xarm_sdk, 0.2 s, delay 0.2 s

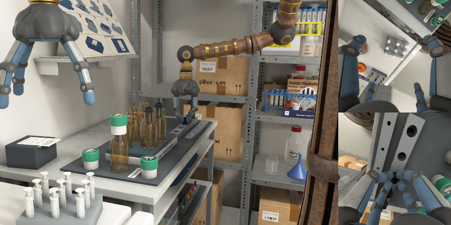R 546 -346 66, 0 0 -100, 96 -28 0, 20, tips 0 -18 179, 19 0 179, 0 21 179, -20 0 179. L 476 451 291, 0 0 -100, -1 -100 0, 195, tips 0 110 179, 110 0 179, 0 -110 179, -110 0 179. Base. Camera -71 910 398, 48 -85 -22, -87 -49 1
right.set_servo_cartesian([545.7, -345.9, 66.2, 180.0, 0.3, 74.0])
right.set_gripper_position(86)
right.move_thumb(0.0, -18.2, 179.1)
right.move_index(19.4, 0.4, 178.9)
right.move_middle(0.3, 21.2, 178.6)
right.move_ring(-20.3, -0.3, 178.8)
left.set_servo_cartesian([476.0, 451.3, 291.1, 180.0, 0.1, -0.5])
left.set_gripper_position(850)
left.move_thumb(0.0, 109.7, 178.8)
left.move_index(109.8, 0.0, 178.8)
left.move_middle(0.0, -109.8, 178.8)
left.move_ring(-109.8, 0.0, 178.8)
base.move(0.0, 0.0, 0.0)

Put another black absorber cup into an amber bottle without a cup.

right.set_servo_cartesian([546.4, -344.5, 89.3, 179.9, 0.2, 74.0])
right.set_gripper_position(23)
right.move_thumb(0.0, -11.8, 175.8)
right.move_index(11.0, 0.2, 174.1)
right.move_middle(0.3, 13.4, 174.5)
right.move_ring(-11.6, -0.4, 173.9)
left.set_servo_cartesian([476.1, 451.2, 291.2, 180.0, 0.1, -0.5])
base.move(0.1, 0.0, 0.0)
